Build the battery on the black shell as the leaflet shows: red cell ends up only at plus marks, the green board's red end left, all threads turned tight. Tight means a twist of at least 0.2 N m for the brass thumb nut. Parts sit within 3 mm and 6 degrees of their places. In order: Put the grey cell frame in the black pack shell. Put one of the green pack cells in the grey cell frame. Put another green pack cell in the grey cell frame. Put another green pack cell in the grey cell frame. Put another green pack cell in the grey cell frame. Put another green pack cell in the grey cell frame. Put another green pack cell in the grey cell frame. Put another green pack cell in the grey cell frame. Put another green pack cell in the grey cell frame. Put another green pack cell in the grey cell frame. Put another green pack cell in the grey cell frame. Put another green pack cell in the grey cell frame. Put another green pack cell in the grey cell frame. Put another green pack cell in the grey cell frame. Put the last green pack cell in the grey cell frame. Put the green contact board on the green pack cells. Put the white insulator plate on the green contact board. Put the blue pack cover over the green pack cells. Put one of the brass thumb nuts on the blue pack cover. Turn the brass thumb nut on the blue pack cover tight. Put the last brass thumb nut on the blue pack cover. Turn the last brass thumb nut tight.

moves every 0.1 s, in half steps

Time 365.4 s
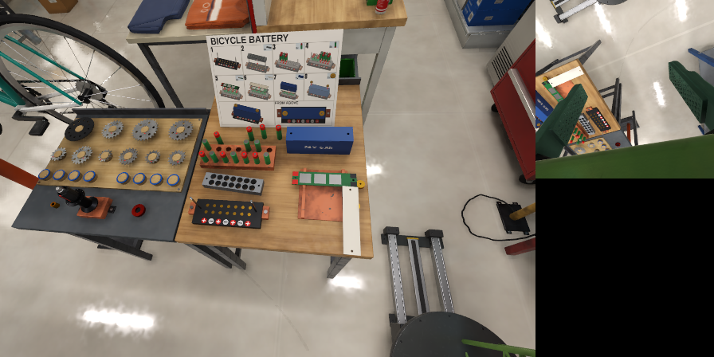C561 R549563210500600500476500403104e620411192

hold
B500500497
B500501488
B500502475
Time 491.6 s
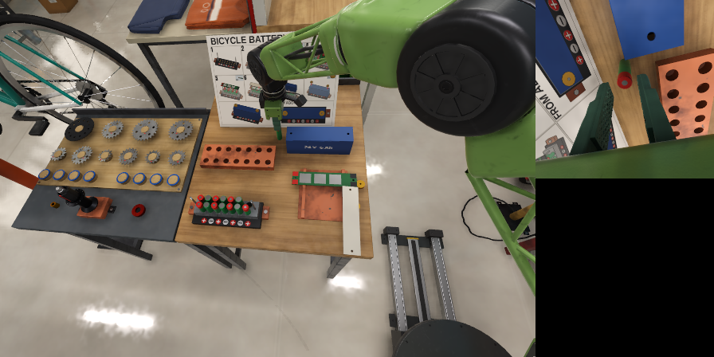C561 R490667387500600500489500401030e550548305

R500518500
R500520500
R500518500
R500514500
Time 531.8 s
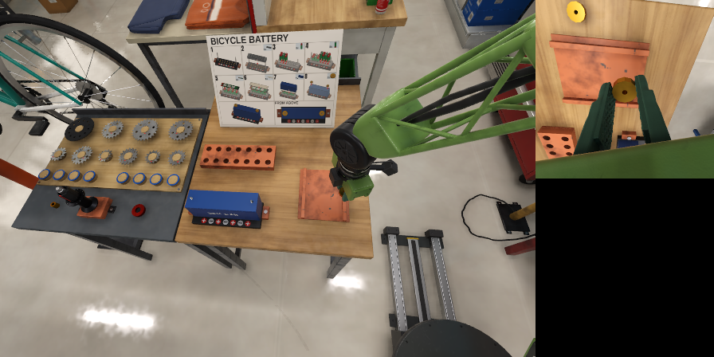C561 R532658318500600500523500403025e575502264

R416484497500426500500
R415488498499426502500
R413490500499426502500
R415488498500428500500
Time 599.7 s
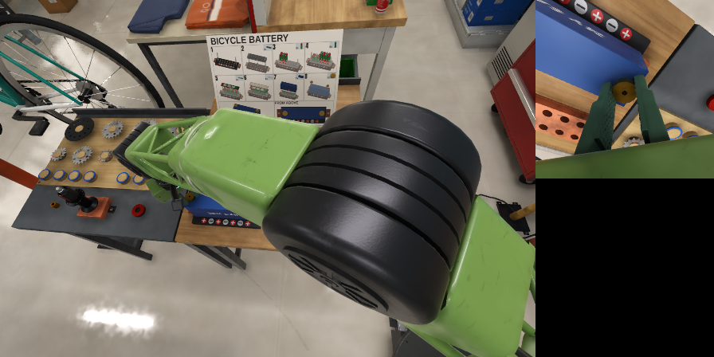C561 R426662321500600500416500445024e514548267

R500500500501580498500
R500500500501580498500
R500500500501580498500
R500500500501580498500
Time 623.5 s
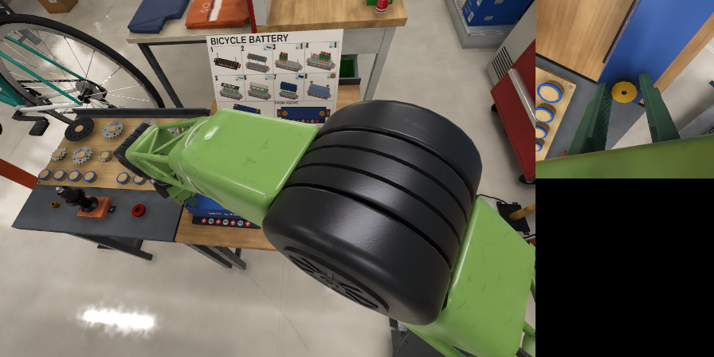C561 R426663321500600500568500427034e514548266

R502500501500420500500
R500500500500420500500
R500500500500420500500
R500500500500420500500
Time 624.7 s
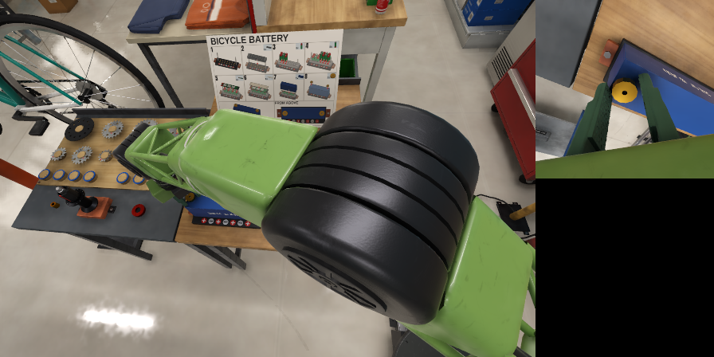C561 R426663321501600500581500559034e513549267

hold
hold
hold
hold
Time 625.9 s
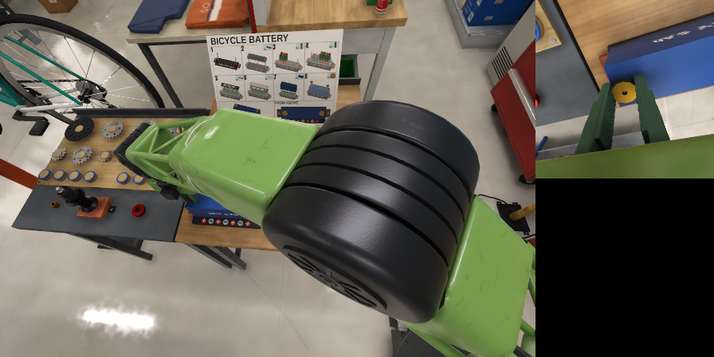C561 R426663321500600499598500479024e514548267

R500500500500582500500
R500500500501580498500
R500500500501580498500
R500500500501580498500
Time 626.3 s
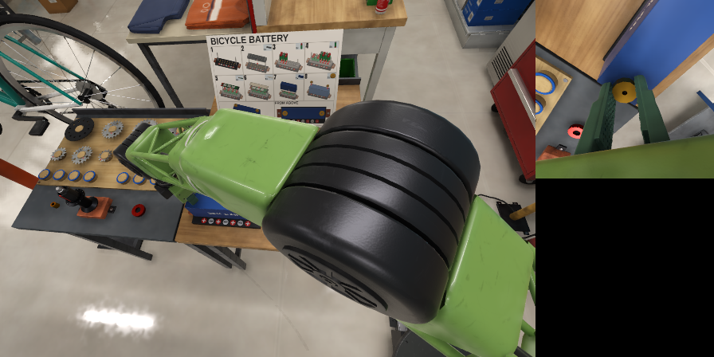C561 R426663321500600499568500427024e514548267

R500500500500580500500
R500500500500580500500
R500500500501582498500
R500500500501582498500
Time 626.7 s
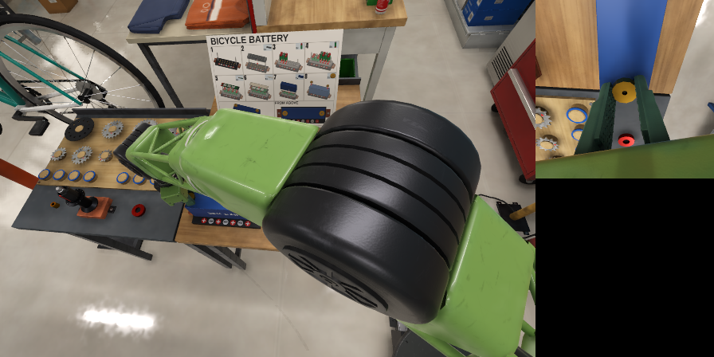C561 R426663321500600500522500402024e514548267

R500500500500580500500
R500500500502580501500
R500500500502580501500
R500500500500580500500
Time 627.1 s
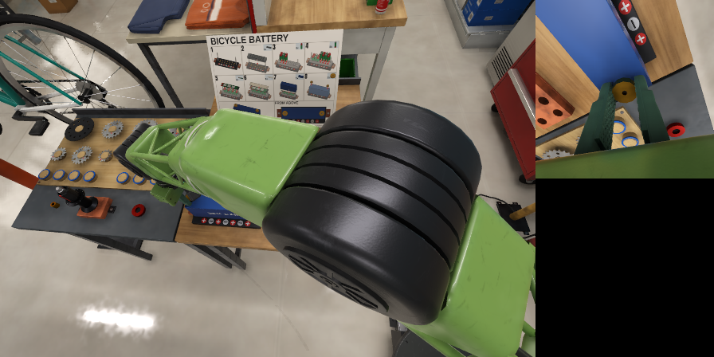C561 R426663321500600500455500411024e514548267

R500500500500580500500
R500500500501582498500
R500500500501582498500
R500500500500580500500
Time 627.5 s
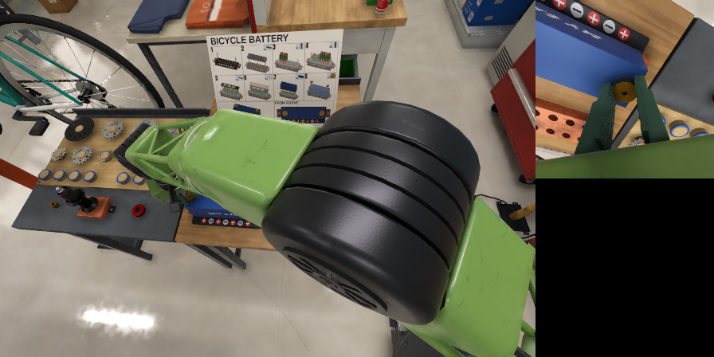C561 R426663321500600500412500452024e514548267

R500500500500580500500
R500500500500582500500
R500500500500584500500
R500500500501584498500
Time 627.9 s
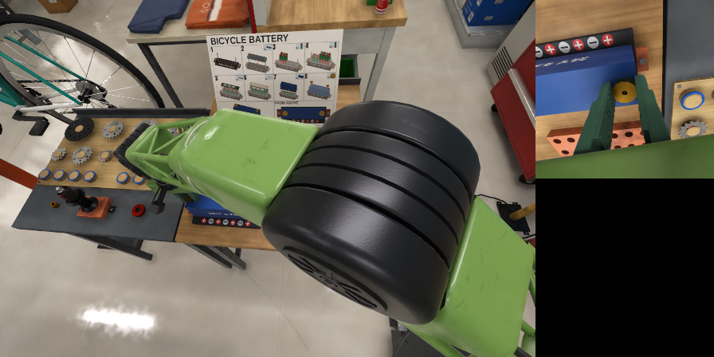C561 R426663321500600500400500509026e514548267

R500500500501584498500
R500502500500582500500
R500502500502576501500
R500500500500572500500
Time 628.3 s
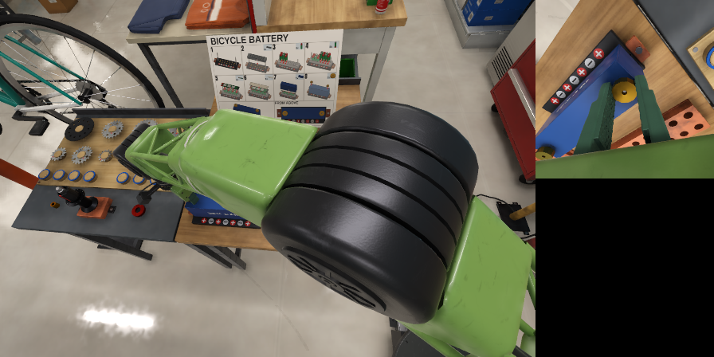C561 R426663322501600500423500563025e513549267

R498500499500570500500
R500500500500572500500
R500500500500572500500
R500500500500570500500
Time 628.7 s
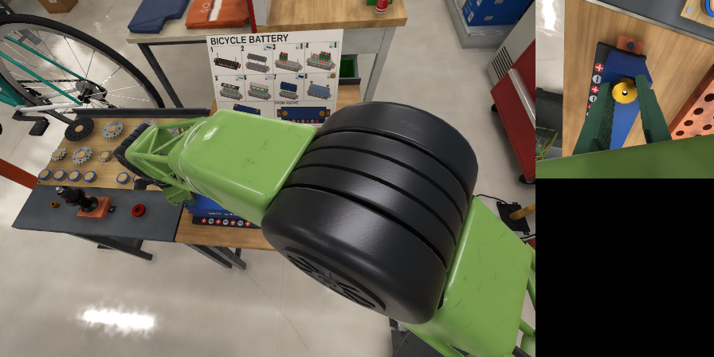C561 R426663321500600500458501591026e513549267

R500500500500570500500
R500500500501558498500
R500500500501530498500
R500500500
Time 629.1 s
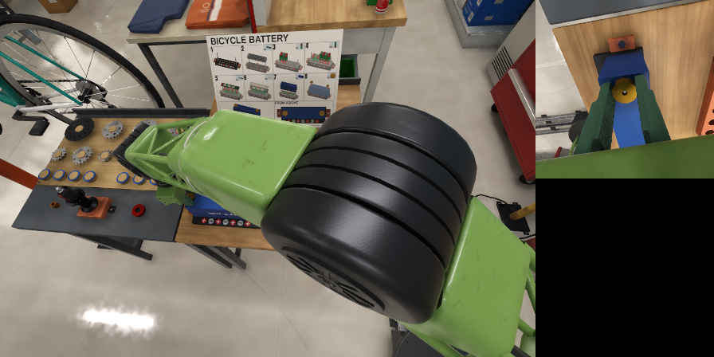C561 R426663321501600500501500600025e513549267

hold
hold
R500500500500502500510
R500500500500502500509
hold
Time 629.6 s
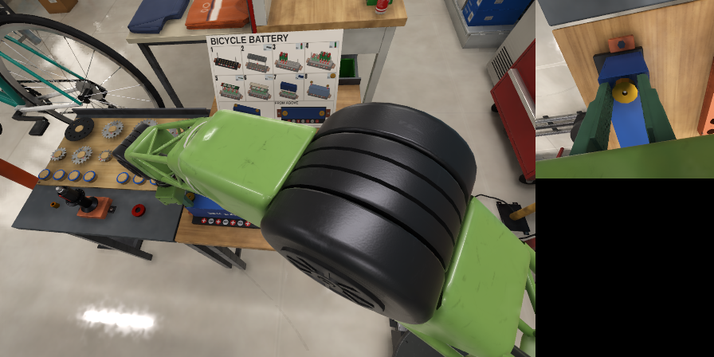C561 R426663321501600500503500600034e513549267

hold
R500502500500484500500
R500502500500452500500
R500502500499430502500
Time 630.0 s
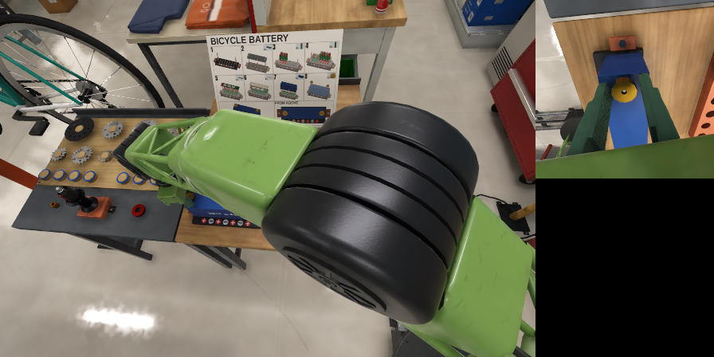C561 R426663322501600500487500599034e513549267

R498502499499422502500
R498502499500420500500
R498502499500418500500
R500502500500418500500
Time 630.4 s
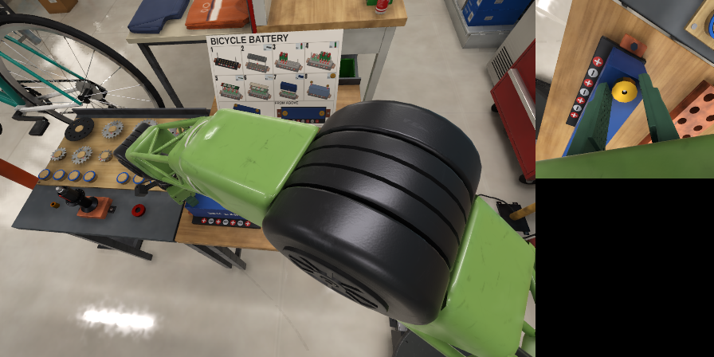C561 R426663322500600500434500575034e514548267

R500502500500420500500
R498502499498420499500
R500502500498420499500
R500502500500424500500
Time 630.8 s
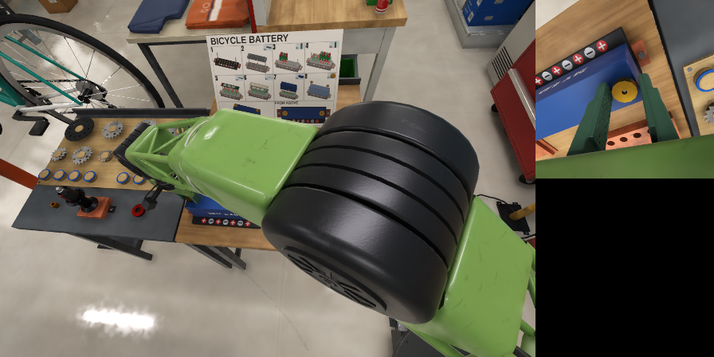C561 R426663322500600500403500524034e514549267

R498502499500452500481
hold
R500500500500498500500
hold
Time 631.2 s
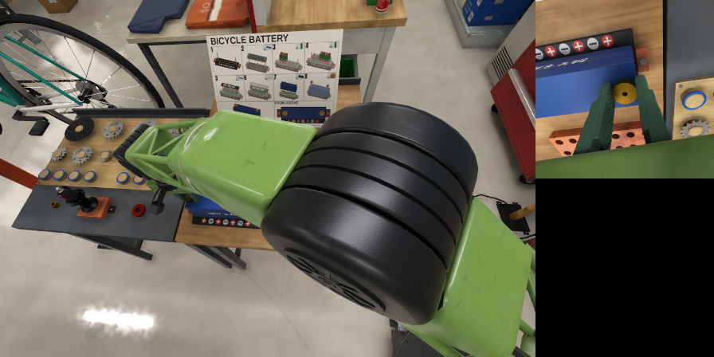C561 R426663321501600500400501503025e513549267

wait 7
R501496503
hold
hold
R500496500500522500500
R500496500500544500500
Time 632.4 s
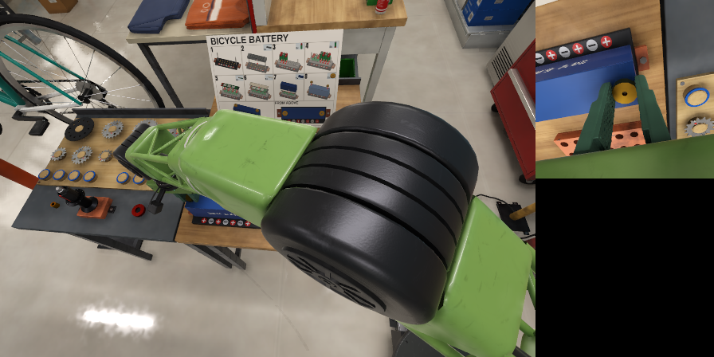C561 R426663321500600500400500508025e513549267

R500496500500554500500
R502498501500556500500
R500498500501554498500
R500498500501554498500
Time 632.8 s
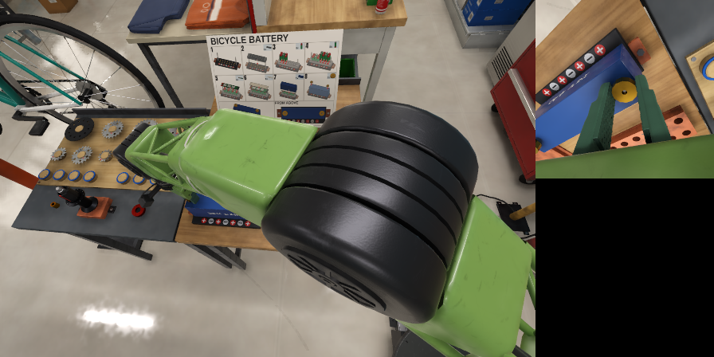C561 R426663322501600500414501551026e513549267

R500500500500554500500
R500500500502548501500
R500500500500530500500
hold
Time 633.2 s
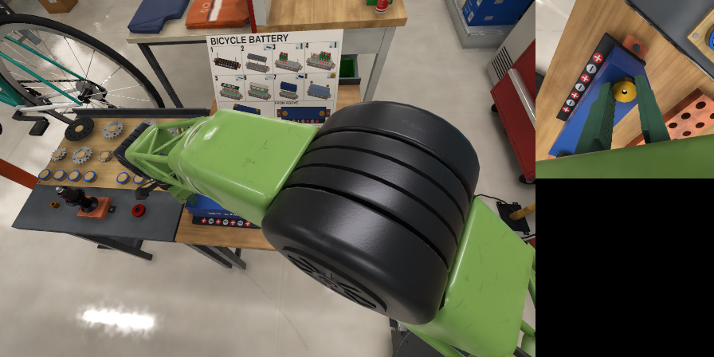C561 R426663322501600500431501572025e513548267

R500500500500504500500
hold
R498500499500506500500
R498500499500524500500
R500500500500542500500
